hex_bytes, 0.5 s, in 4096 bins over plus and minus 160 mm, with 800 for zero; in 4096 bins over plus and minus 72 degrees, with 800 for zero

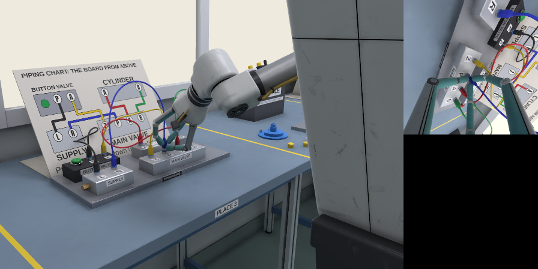R -92 309 937, -42 72 55, -46 -69 56, 11, tips 0 -12 198, 11 5 198, -10 5 198. Base. Camera 1187, 0 29 96, 100 -1 0

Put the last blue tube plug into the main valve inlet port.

80286A7C79D9813806E1380080080081981A80C7FE8127FD800800800
